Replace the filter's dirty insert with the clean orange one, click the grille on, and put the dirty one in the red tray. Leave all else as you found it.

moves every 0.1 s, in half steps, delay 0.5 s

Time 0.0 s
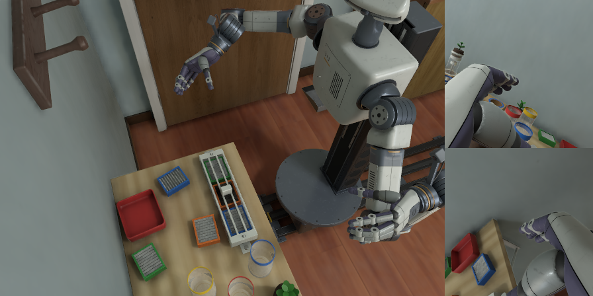C557 R472701442492535407407531520096t515488623i521606624m504606625r487607622l472604602e504722551 L568679330404523518527540588096t515512623i521394624m504394625r487393622l472396602e614760351

hold
Lm500502500
Li498500500m500519499r500511501l500502501
Li496500500m500544485r500542494l502524507
Li495500500m502556462r502564467l506554496
Lm502543456r503553448l507562468
Li498500500m502519467r502525452l504540454
Lm501505486
Lm500502493l500500485
Lm500500495r500500498l501500497
Rm500498500 Lr500500499l501500498
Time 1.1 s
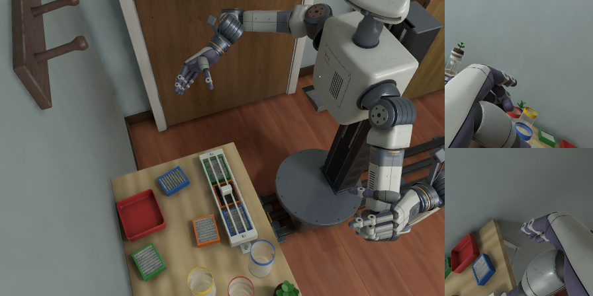C557 R472701442492535407407531520096t515488623i521606624m504606625r487607622l472604602e504722551 L568679330404523518526540588077t515512623i517395624m505446601r488448605l476435606e614760351

Ri498500500m500481499r500489501l500498501
Ri496500500m500456485r500458494l502476507 Ll501500498
Ri495500500m502444462r502436467l506446496 Ll500500498
Rm502457456r503447447l507438468
Ri498500500m502480467r502475452l504460454
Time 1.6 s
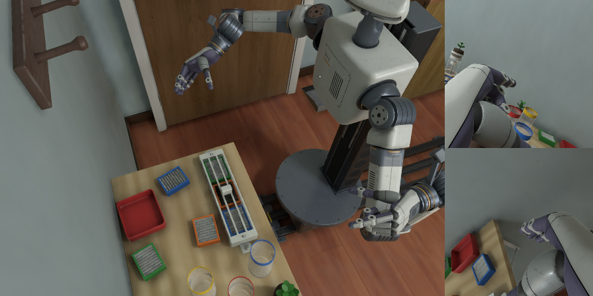C557 R472701442492535407407531520096t515488623i521606624m504606625r487607622l472604602e504722551 L568679330404523518526540588072t515512623i516395624m506457575r490460567l478461563e614760351

Rm501495486
Rm500499493l501500485
Rm500500495r500500498l501500497
Rl501500498 B502500505
B509500519
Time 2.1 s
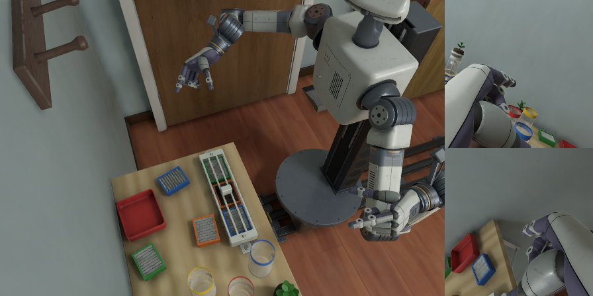C557 R472701442492535407407531520073t515488623i516605624m505548592r489544593l477552599e504722551 L568679330404523518526540588072t515512623i516395624m506456574r490460566l478461560e614760351

Rl500500498 B518500538
Rl500500498 B526499554
B530498563
B531497568
B529496563
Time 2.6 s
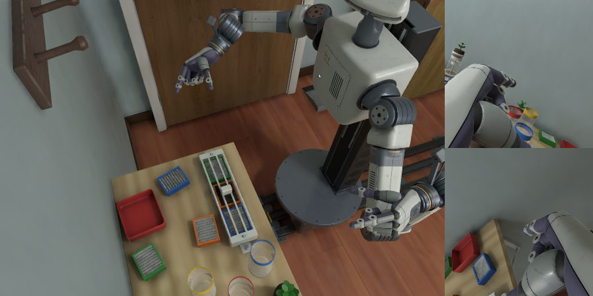C557 R472701441493535407407531519072t515488623i516605624m506543574r490540567l479539562e504722551 L569678330404523518526540588072t515512623i516395624m506456574r490460566l478461560e614760351

B523496552
B517496537
B507498518
hold
hold
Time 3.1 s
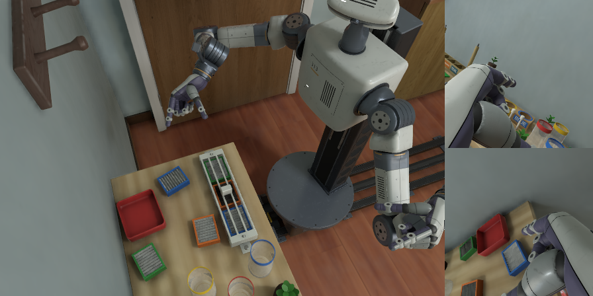C557 R468701408512535407405531500071t515488623i516605624m506543574r490540567l478539560e479722525 L585679319403523498507540592072t515512623i516395624m506456574r490460566l478461560e624760349

hold
hold
hold
L484504507500504496500t500490501i499510501
L471510517500510494500t500488501i499511501
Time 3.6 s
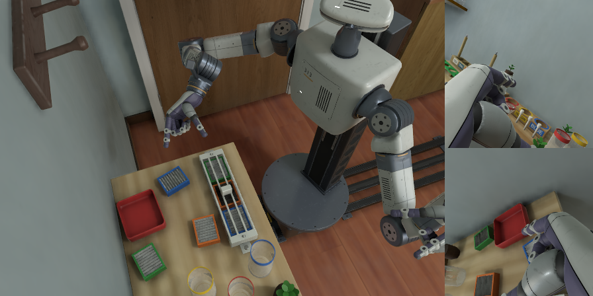C557 R468701394520535408405531491071t515488623i516605624m506543574r490540567l478539560e467722508 L593679316403523489499540592072t515512623i516395624m506456574r490460566l478461560e631760350

L447518526500518488500t500487501i500513501
L427526533499522484500t500488500i500513500
L414530542499526480500t500487500i500513500
L408532546499528478500t500487500i500512500
L408530544499530478500t500494500i500505500r500500499l501500499
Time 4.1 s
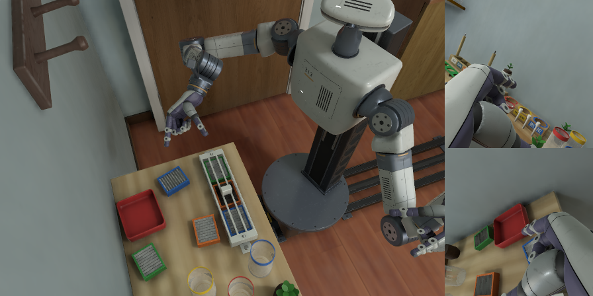C557 R468701395520535408405531491071t515488623i516605624m506543574r490540567l478539560e467722508 L591679317403525491502540592064t515507624i515400625m506456574r490460566l478461560e631760350

L408530544499530480500t501484499i502515499m500500498r500500497l501500498
L406532544499530480500t500498500i500504500m500501500r501500500l501500499e487486485
L406532546499530480500t500487498i501515498m500500498r500500499l500500498
L406532546499530478500t499505500i499494500m500500501r500500502l500500501
L406532544499528478500m500500501
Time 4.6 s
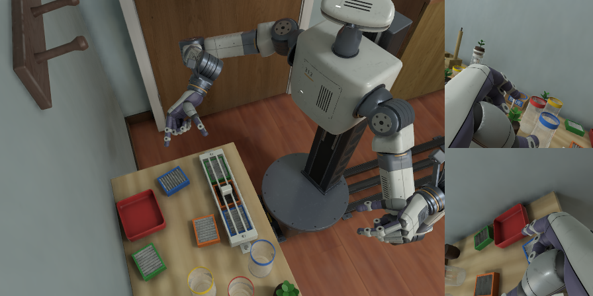C557 R468701394520535408405531491071t515488623i516605624m506543574r490540567l478539560e467722508 L574686326408538509524538589038t515490624i515418625m506456574r490460566l478461560e631761350

L406532544499528480500r500500501e465470471
L404532546499530480500e449472472
L402532546499530480500e437472475
L402532546499528480500e427472479
L404530546499528480500e419474485
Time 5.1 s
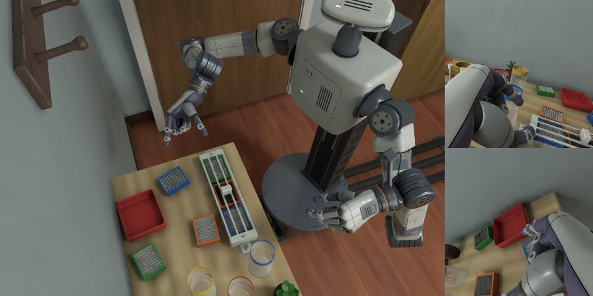C557 R468701394520535408405531491071t515488623i516605624m506543574r490540567l478539560e467722508 L548696340424556533556531577022t515479624i516428625m506456573r490460565l479461559e628756345

L404532546499530478500e412476492
L402532546499530478500e402480502
L404532546499528480500e402482510
L410534544499526482500e414482514
L421538537499522484500
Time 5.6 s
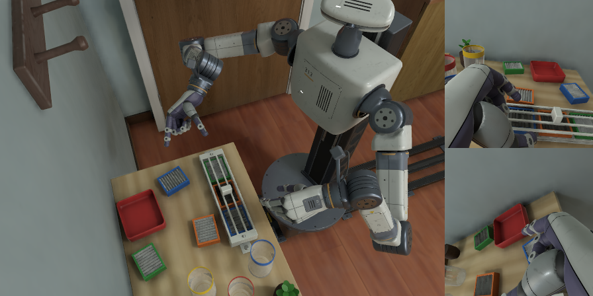C557 R468701394520535408405531491071t515488623i516605624m506543574r490540567l478539560e467722508 L525705352446568549578519560031t515485624i515422625m506457574r490460566l479461560e616748338

L449540524500514490500
L476536511500506496500
L496524502
hold
hold
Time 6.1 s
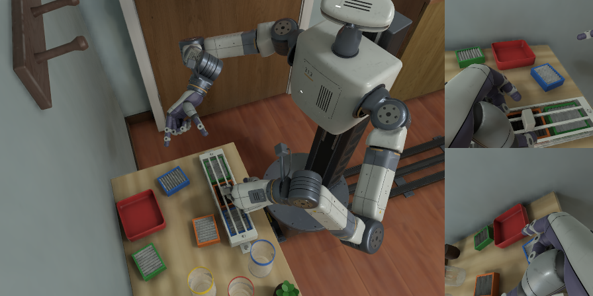C557 R468701394520535408405531491071t515488623i516605624m506543574r490540567l478539560e467722508 L504713363471575559592504539031t515485624i515422625m506457574r490460566l479461560e592743339

hold
L500510500t501499500
L500520500t501493500i501505500r500500499l500500499
L500526500t500497500i500503500r500499500l501500500
L500526500t500492500i500507500m500500499r500500499l500500499
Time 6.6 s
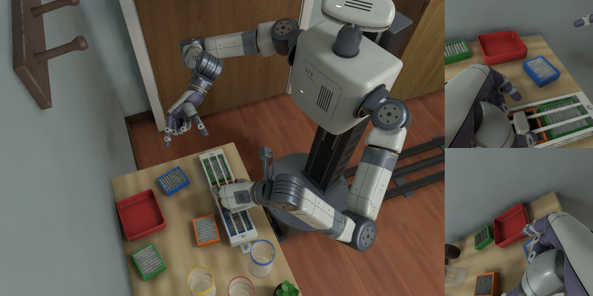C557 R469701394520535408405531491071t515488623i516605624m506543574r490540567l478539560e467722508 L497720367479577561594500533031t515485624i515422625m506457574r490460566l479461560e588744341

L500524500t500501500i499500500m500500501r500500501l500500501
L500520500
L500512498m500500501
hold
hold
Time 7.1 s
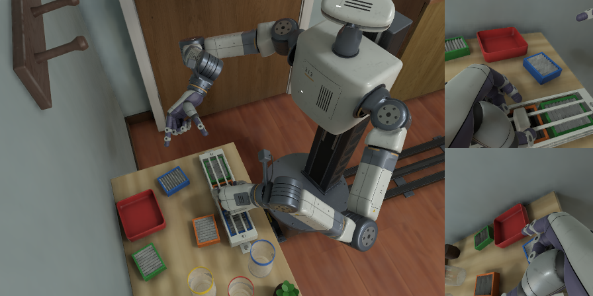C557 R469701394520535408405531491071t515488623i516605624m506543574r490540567l478539560e467722508 L497723367479577561594500533025t515481624i516425625m506457574r490460566l479461559e589746342

hold
Lt500495500i500504500
hold
Lt500495500
Lt500496500i500504500
Lt500497500
Lt500497500i500504500
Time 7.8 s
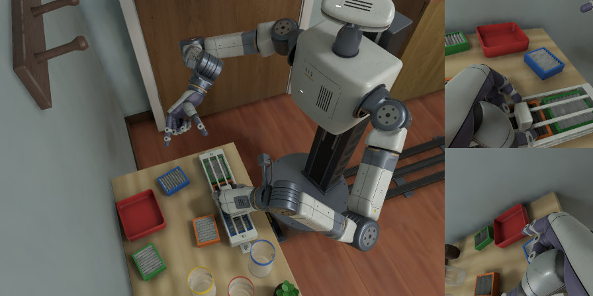C557 R468701394520535408405531491071t515488623i516605624m506543574r490540567l478539560e467722508 L497727366479577561594500533026t515482624i515425625m506457575r490460566l478461560e591748343

Lt500501500i500504500
Li500504500
Lt500494499i500505499r500500499l501500499
Lt501480495i502517495m500500497r500500497l501500498
Lt503469489i505528489l501500497
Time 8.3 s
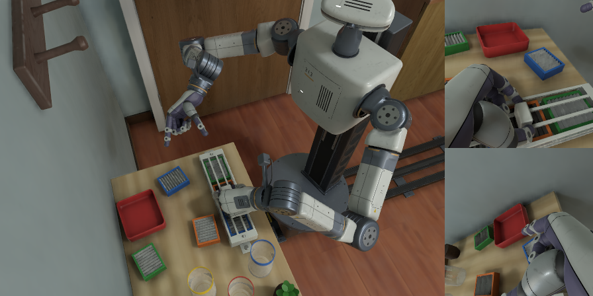C557 R468701394520535408405531491071t515488623i516605624m506543574r490540567l478539560e467722508 L497727366479577561594500533018t515476624i515430625m506457575r490460567l478461560e591748343

Lt504466486i506531486m500500497r500500497
L500496500i504532486m500500497r500500497l501500497
L498484504m500500497r500500497
L500480500m500500497r500500497l501500498
L500472500t505467487m500500497r500500497l500500498
L502474500
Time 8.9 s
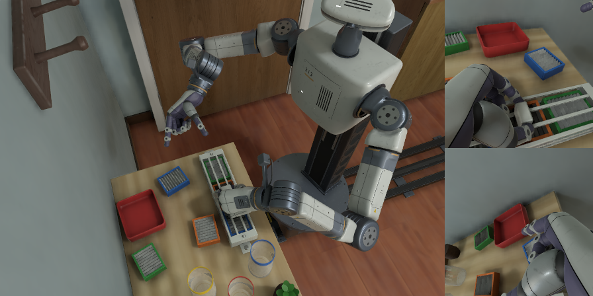C557 R469701394520535408405531491071t515488623i516605624m506543574r490540567l478539560e467722508 L497727366479577561594500533013t515473624i517433625m506457572r490460564l479461558e591748343

L500474500m500500497r500499497l500500498
L498474500
L500474500m500500497l500499498
L500480500
L500488500m500499498r499499499
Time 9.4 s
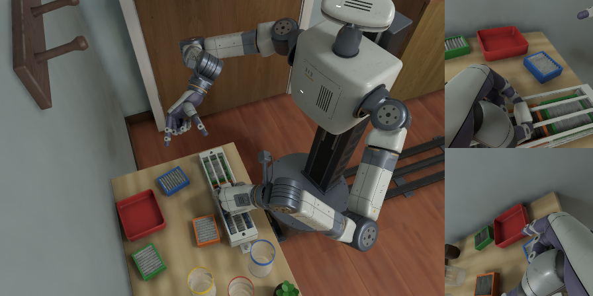C557 R469701394520535408405531491071t515488623i516605624m506543574r490540567l478539560e467722508 L497723367479577561594500533012t515472624i516434625m506457568r490460560l479461554e590746342

hold
Lm500498499l500499499
Lr500499499
R506502496504498502500t500511501i499489501 L510500504t504473490i504526490
R513508487508496506500 L527498513t503477492i503522492r500498499l500499500
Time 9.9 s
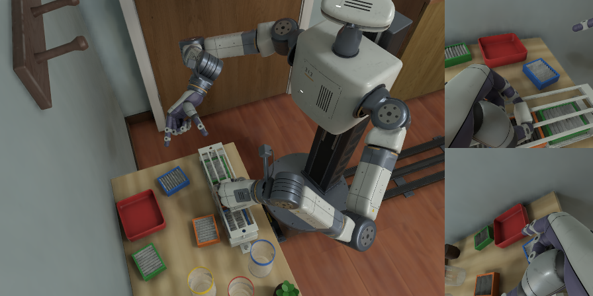C557 R468701394520535408405531491071t515488623i516605624m506543574r490540567l478539560e467722508 L497717366479577561594500533012t515472624i516434625m506457564r491459557l479460552e587742341

R525516475516492511500t500508501i500492501 L549494524t503480494i503519494
R534522463525488517500t500501500 L574492535t502482495i502517495
R542526456529484521500t500502500i500499500 L590490544t502484496i503516496
R546528454531484521500 L598490550t502485496i502514496
R544528456531484521500 L600488536t501486496
R544528456529484521500 L601488512i501513496e562506491
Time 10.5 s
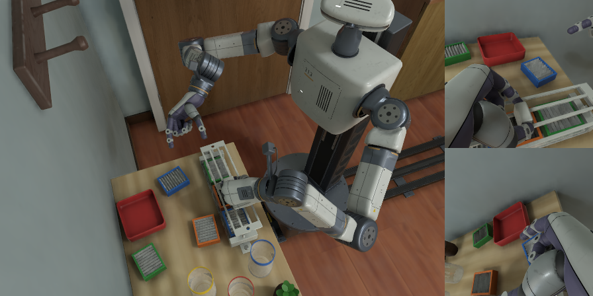C557 R470702394521538410405530491059t515496624i515596625m506543574r490540567l478539560e467721507 L499717368479577561594500533014t515473624i515433625m506455563r490458556l478459551e588743341

R544530454529484521500 L591488476t501487497e568504491
R546530452531484521500 L571492437e570500493
R546530452531484521500 L552492408t501488497i502512497e566496493
R546532454531484521500 L542494396i502512497e554494496
R542540458527486519500 L538494394e544490494
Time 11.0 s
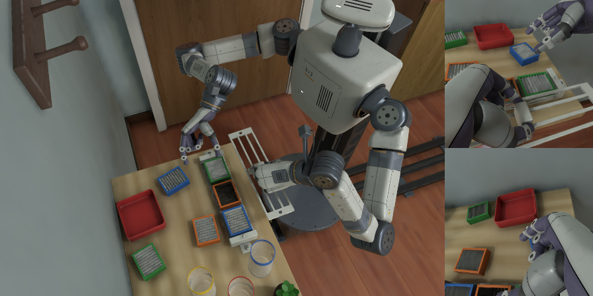C557 R481710383523564427403515483053t515500624i515594625m506543574r490540567l478539560e466715492 L524714378478577560594501534014t516473624i516433625m506455563r490457556l478458551e601745338

R537550464523488515500 L536496394e554478490
R525556473516490511500 L536496394e559466486
R511554488 L536496398
R504548498 L530494413
R498538502 L521496437
